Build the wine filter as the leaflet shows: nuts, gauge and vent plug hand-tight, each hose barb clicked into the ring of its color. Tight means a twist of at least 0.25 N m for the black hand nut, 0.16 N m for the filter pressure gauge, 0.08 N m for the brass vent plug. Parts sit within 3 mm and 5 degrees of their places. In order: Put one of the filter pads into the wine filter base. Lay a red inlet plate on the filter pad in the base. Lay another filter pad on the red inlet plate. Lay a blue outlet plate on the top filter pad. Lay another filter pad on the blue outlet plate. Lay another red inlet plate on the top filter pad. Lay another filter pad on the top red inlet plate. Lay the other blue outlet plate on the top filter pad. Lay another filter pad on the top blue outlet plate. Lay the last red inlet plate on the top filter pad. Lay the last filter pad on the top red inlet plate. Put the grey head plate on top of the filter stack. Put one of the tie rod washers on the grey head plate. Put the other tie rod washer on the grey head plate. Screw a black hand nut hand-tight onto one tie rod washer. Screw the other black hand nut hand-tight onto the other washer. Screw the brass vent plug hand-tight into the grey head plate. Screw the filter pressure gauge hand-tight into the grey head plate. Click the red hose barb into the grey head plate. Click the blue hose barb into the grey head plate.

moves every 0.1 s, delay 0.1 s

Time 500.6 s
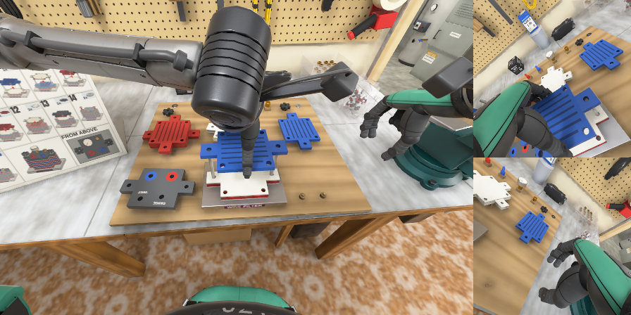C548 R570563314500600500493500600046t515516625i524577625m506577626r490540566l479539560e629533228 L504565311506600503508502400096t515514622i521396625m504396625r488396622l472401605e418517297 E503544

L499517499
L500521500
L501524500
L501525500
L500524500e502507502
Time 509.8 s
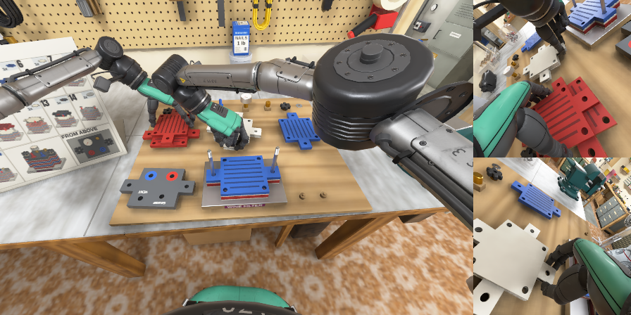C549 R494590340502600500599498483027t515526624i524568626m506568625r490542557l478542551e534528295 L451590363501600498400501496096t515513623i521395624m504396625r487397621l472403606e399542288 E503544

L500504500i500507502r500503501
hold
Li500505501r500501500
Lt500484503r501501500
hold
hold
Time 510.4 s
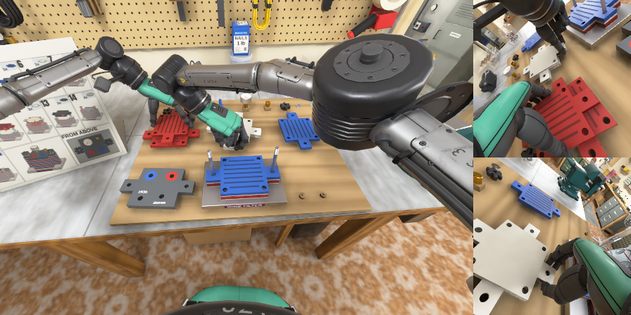C548 R494590340502600500599498483027t515526624i524568626m506568625r490542556l478542551e534529296 L451589363501600499400501496096t516513623i521396625m504397625r487397621l473406607e399542288 E503544

hold
R500496500 L499501500
R500492500 L499497500
R501487500 L500490500r500502501
R501484499e502486498 L500484498500499500500
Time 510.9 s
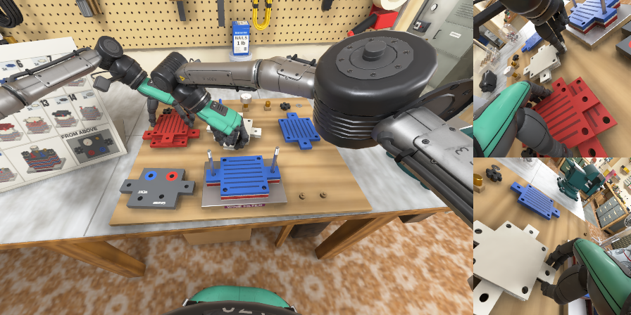C549 R494588340502600500599498483027t515526624i524568626m506568625r490542556l478542551e535528295 L451589362501600498400501496096t516512623i521396625m504397626r488397621l473406607e399542287 E503544

R504484496500494501500e510483501 L499482493501493500500
R507485492500487500500e522487503 L498484487500487500500
R509486490500483500500e527489504 L498486484500483500500
R510487490501482500500 L498487483500482500500
R510489490501481500500 L497489482500482500500
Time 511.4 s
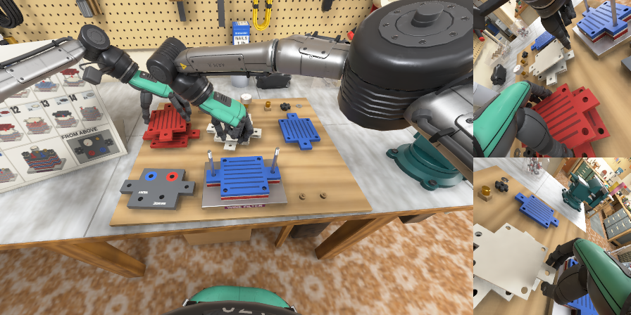C548 R497581338502600500600498500027t515526624i524568626m506568625r490542556l478542551e543521296 L450582358501600499402501479096t516512623i521396625m504397626r488397622l473405607e392539281 E503544

R510489489500481500500e523479497 L497489482500482500500
R510489489500481500500e520471493 L498489482500482499500e482492475
R510489489500482500500e520472491 L498489482500482499500
R510488489500482500500 L497488483500482499500
R510489489500482500500 L497490482499482500500
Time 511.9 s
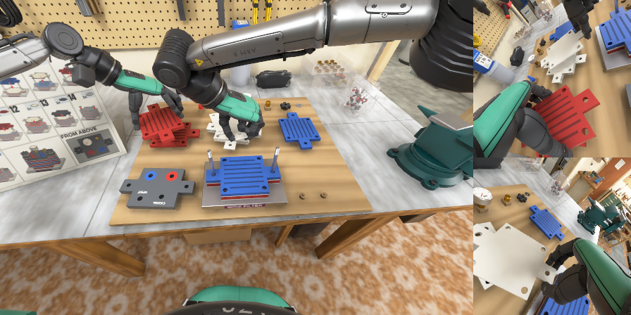C549 R502575332501600503594498534027t515526624i524568626m506568625r490542556l478542551e555508294 L449575349502600500415501448096t516512623i521397625m504397626r488397622l473405607e382535268 E503544

R510489490500481500500 L497489483499482500500
R511488490500481500500 L498489483500481500500
R510489490500482500500 L498489483500481500500
R510489489501482500500 L497488482500482500500
R510489489500481500500 L497488483499482500500t499485503i501505502r499501500
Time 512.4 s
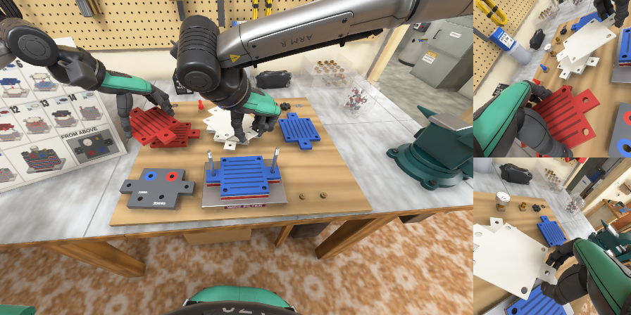C549 R508569327500600503577498564027t515526624i524568626m506568625r490542556l478542551e569502289 L447570340502600500438501422096t516512623i521397625m504397626r488397622l473405607e377533257 E503544

R510488490500481501500 L497489483499482500500
R511489490500482501500 L497489483500482500500
R511489490500482501500 L498489483500481500500t499486503i500507502r500503501
R510489489500481501500 L498489482500481500500
R510489489501481500500 L497489482499482500500
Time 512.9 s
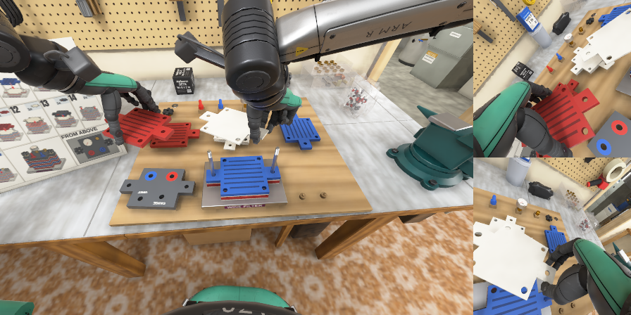C549 R513563322498600504550498587027t515526624i524568626m506568625r490542556l478542551e585500283 L445564331503600501468502405096t515512623i522396625m504396625r487396621l473405607e374532250 E503544

R510489490501482500500 L497489483499482500500
R510489490500482501500 L498489484499482500500
R510490490500481501500 L498491486500485500500
R510491491500481501500 L499492488500488500500
R509495491500482501500 L499496493499493500500
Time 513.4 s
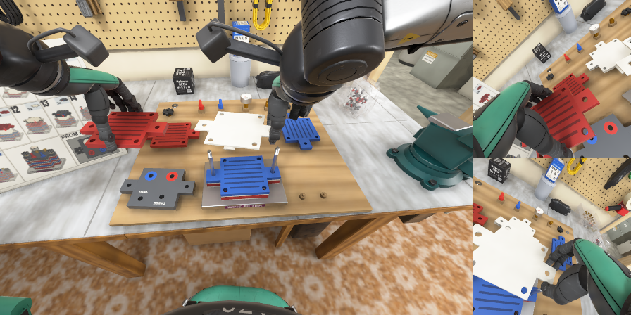C549 R518557316496600504517497599027t515526624i524568626m506568625r490542556l478542551e601502273 L444559322503600502500502400096t515512623i522396625m504396625r487397622l473405607e374531248 E503544

R508499492500484501500e521510481 L500498498
R505508495500491500500
R502513497500497500500
R501510499 L499500500500500501500t500487503i500508502r500502500
hold
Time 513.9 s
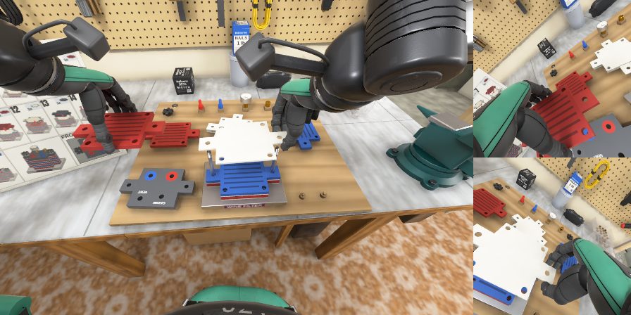C549 R522559313494600503494497600027t515526624i524568626m506568625r490542556l478542551e610507266 L443558320503600501506501400096t515512623i522396625m504396625r487397622l472404607e374531248 E503544

hold
R500500499
R500501499500500501500
R500505500500500503500
R501508500499500505500
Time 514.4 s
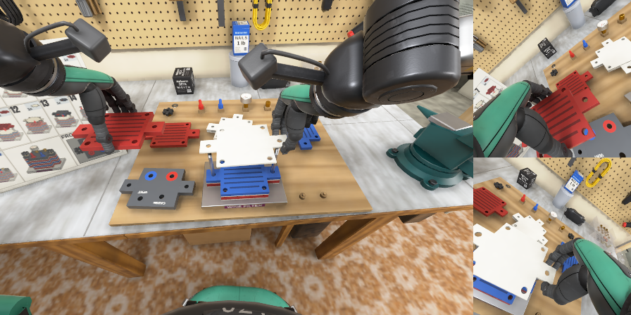C549 R522560313493600503495497600027t515526624i524568626m506568625r490542556l478542551e610508266 L443558320502600501506501400096t515512623i522397625m504397625r487397621l472404607e374531249 E503544

R501506499 L501499500
hold
Rt501513497i498492498m499493498r500501500
Lt501487503i499507502m500503500r500503501l500498499
R500500500
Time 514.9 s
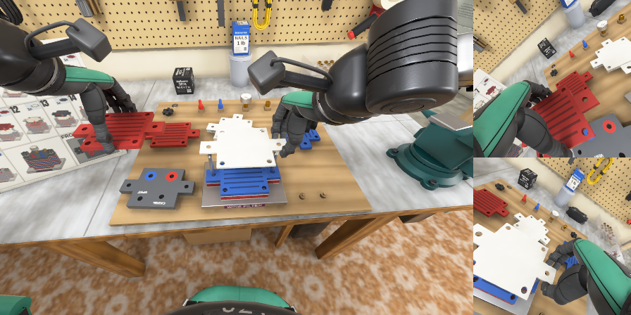C549 R522562312489599502495497600027t515526624i523568626m506568625r490543556l478542551e612510265 L443558320502600501506501400096t515512623i522397625m504397625r487397621l472404606e374531249 E503544

R500502500
R500505500
R500506500
R500506500
hold
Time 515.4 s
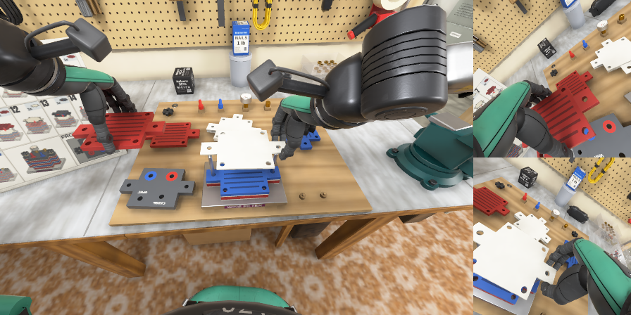C549 R522565313490599502495497600027t515526624i523568626m506568625r490543556l478542551e612511266 L443558320502600501506501400096t516512623i521396625m503397625r487397622l473403606e374531249 E503544

R500501500
hold
hold
R500496500 Lt499487503m501503500r500502500
R500493500
R500492499
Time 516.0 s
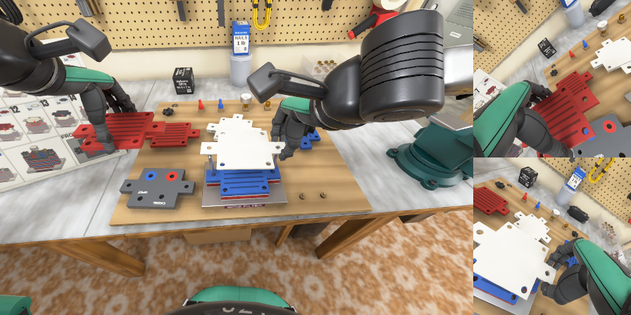C549 R522564313490599502495497600027t515526624i523568626m506568625r490543556l478542551e612511266 L443558320502600501506501400096t516512623i521396625m504397625r487397622l473403606e374531249 E503544

R500493500
R500495500
hold
hold
hold
R501500500500499501500
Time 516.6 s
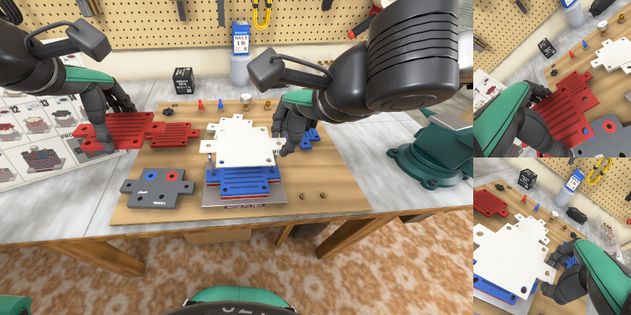C549 R522562313489599502495497600027t515526624i523568626m506568625r490543556l478542551e612510265 L443558320502600501506501400096t516512623i521396625m504397625r487397621l473403606e374531249 E503544

R501501500500498501500t500513497i500492498m500494498 Lt498487503i501507502m500503500r500503501
hold
hold
hold
hold
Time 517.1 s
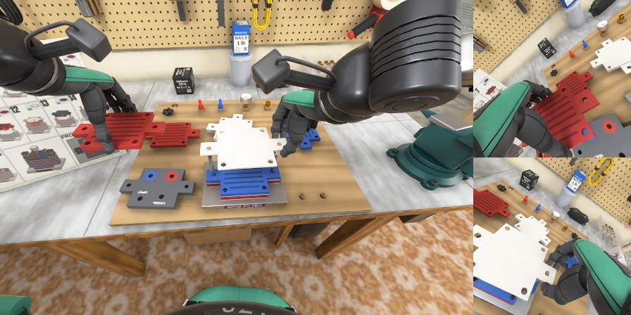C549 R522562313489599502493497600027t515526624i524568625m506568625r490543556l478542551e613511265 L443558320502600501506501400096t515512623i522396625m504397625r487397622l473403606e374531249 E503544

hold
hold
Lt501487503i499507502
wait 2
R500500499499501500500
R499500500499503500500
hold
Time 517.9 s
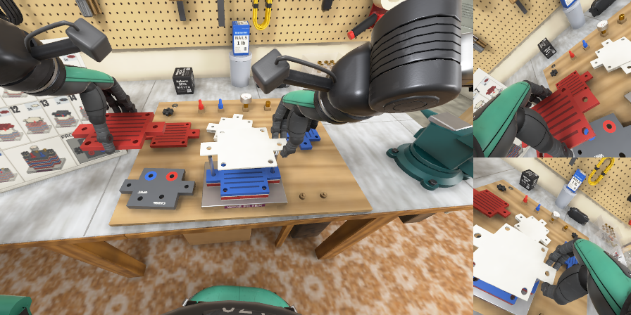C549 R522562313489599501494498600027t515526624i524568625m506568625r490543556l478542551e613511265 L443558320502600501506501400096t516512623i521396625m504397625r487397622l473403606e374531249 E503544

hold
hold
R501502500
R501505500499500500500
R500506500
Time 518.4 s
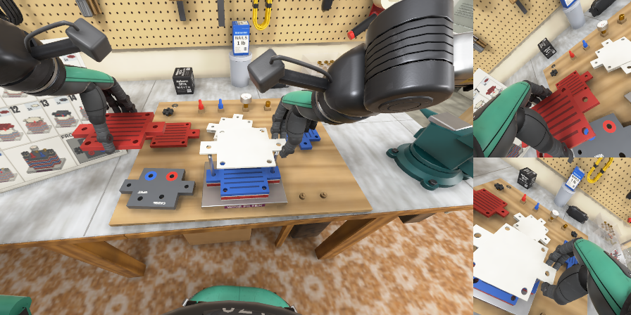C549 R522563313489599501496498600027t515526624i524568625m506568625r490543556l478542551e612511265 L443558320502600501506501400096t516512623i521396625m504397625r487397622l473403606e374531249 E503544

R500505500
R500504499
hold
Lt499487503i500508502r501503501
R500499500
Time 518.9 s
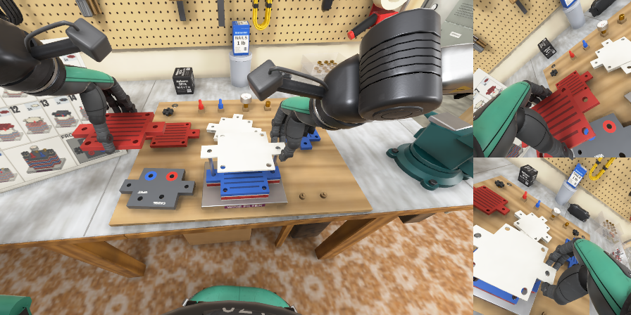C549 R522565313489599500496499600027t515526624i524568625m506568625r490543556l478542551e612512266 L443558320502600501506501400096t516512623i521396625m504397625r487397622l473403606e374531249 E503544

R500500500
R500504500 Li500507502r500502500
R499509500
R499514500
R500518500
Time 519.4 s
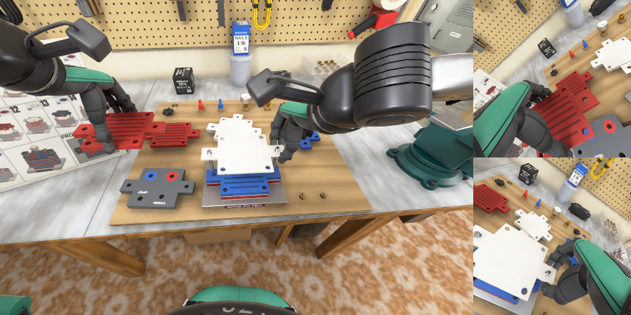C549 R522568313489599500496499600027t515526624i524568625m506568625r490543556l478542551e612512267 L443558320502600501506501400096t515512623i521396625m504397625r487397622l473403606e374531249 E503544

R500521499e499506504
R500522499e499505504
R500520501t502512497i499494498m500497499
R500518501t501504499i500500501m500499500
R500514500t500489503i501506502m501505502r500498507l501498506
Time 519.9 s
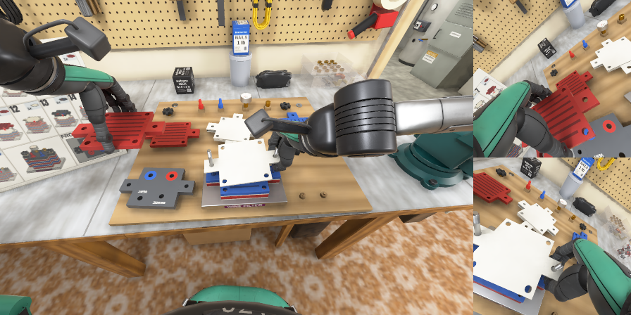C549 R522579313489599500496499600008t515537622i523560623m506561623r490543556l478542551e611516269 L443557320502600501506501400096t515512623i521396625m504397625r487397622l473403606e374531249 E503544

R500511500t500486503
R500506500t500489503
Rt500493501i500503500m500505502
Rt500486501i500508500m500509501r500500502l500500502
Rt500479501i500511500m500511500
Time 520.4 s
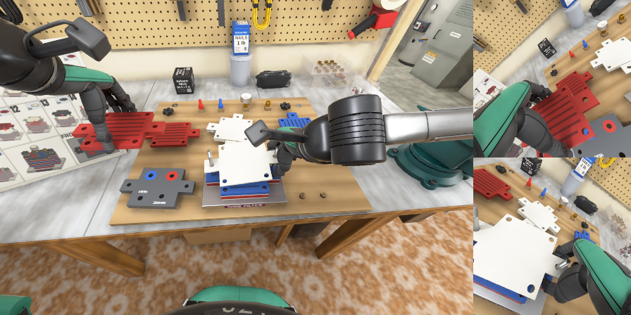C549 R522581313489599501496499600022t515530623i524567625m506567625r490541563l479540557e611517270 L443558320502600501506501400096t515512623i521396625m504397625r487397622l473403606e374531249 E503544

Rt500477501r500500502
R500501499t500492500r500499501l500500501
Rt500503500r500499501
Rt500506500l500499501
hold
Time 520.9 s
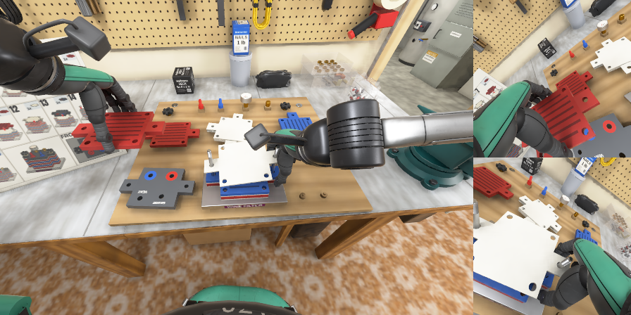C549 R522583313489599501496499600049t515513624i524577625m506578625r490540566l479540559e611518270 L443557320502600501506501400096t515512623i521396625m504397625r487397622l473403606e374531249 E503544

hold
hold
R500493500
R500486500
R500482500
R500480500
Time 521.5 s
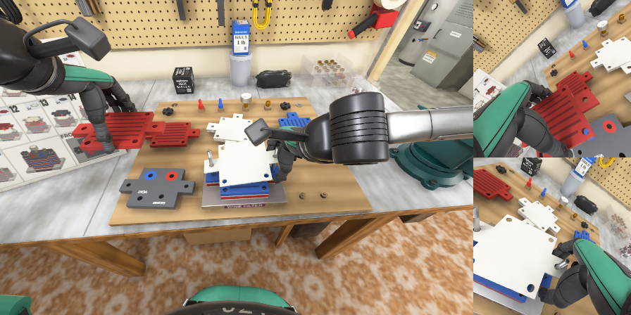C549 R522580313489599501496499600046t515516624i524577625m506578625r490540566l478539559e611517269 L443557320502600501506501400096t515512623i521396625m504397625r487397622l473403606e374531249 E503544

R499479500500500497500
R499479500500500494500t500503500i500497500m500497500
R498481500500500492500t500508500i500492500m500492500e488480505
R497484500499500493500t500512500i500488500m500488500
R498491500499500495500t500511500i500488500m500488500
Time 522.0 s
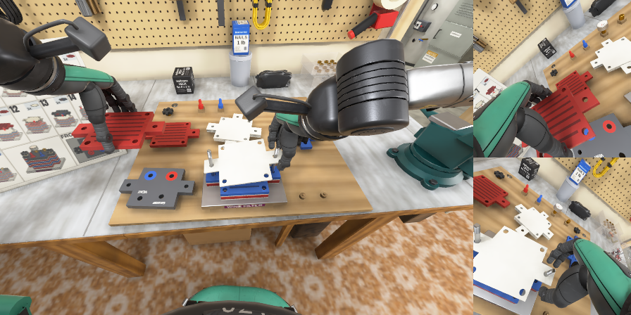C549 R521569313496600501496499600040t515519624i524574625m506574625r490540566l478539559e609510270 L443557320502600501506501400096t515512623i521396625m504397625r487397622l473403606e374531249 E503544

Rt500510500i500495500m500495500
Rt500504500i500495500m500495500
Rt500503500
Rt500502499m500497499
Rt500508498i499495499m500496499r500500498l501501498
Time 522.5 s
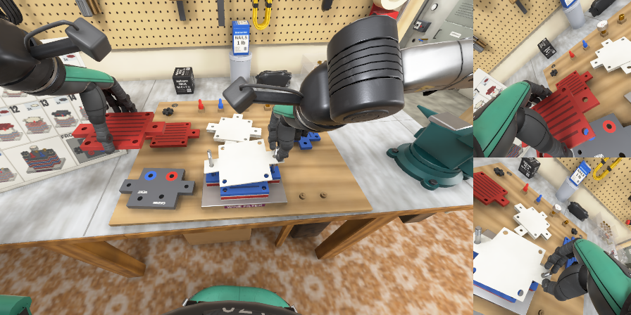C549 R521567313500600500496500600015t515531625i524562626m506562625r490540566l478539559e606508271 L443558320502600501506501400096t515512623i521396625m504397625r487397622l473403606e374531249 E503544

Rt500502500i500498500m500499500r500500501l501500500
Rt500505499i499497499m500497499r500500499l500500499
Rt499497501i500502500m500501500r500500501l500500501
Rl500500501
Rm500502501
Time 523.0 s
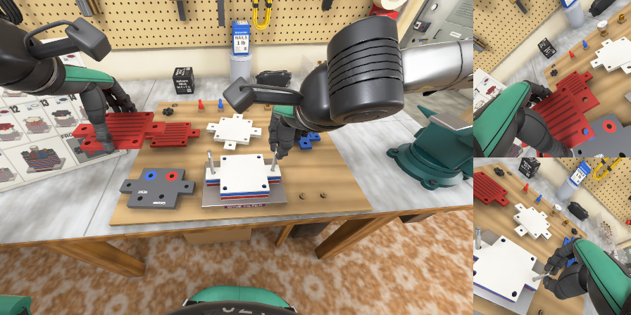C549 R521567313500600500496500600007t515536624i523558625m506558624r490540565l479539559e606508271 L443558320502600501506501400096t515512623i521396625m504397625r487397622l473403606e374531249 E503544

R500503500t500499500
R500507500
R500509499
R500508499 Lt500487503m499503500r500503501
R500508500
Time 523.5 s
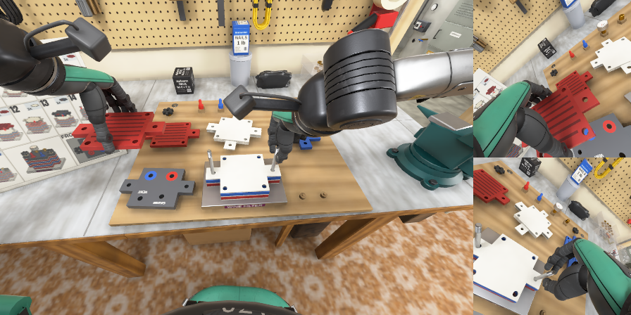C549 R521570313500600500496500600012t515533624i523560625m506560625r490540566l479539560e606509271 L443558320502600501506501400096t515512623i521396625m504397625r487397622l473403606e374531249 E503544

R500509500
R500509499
R500507499
R500504500
hold
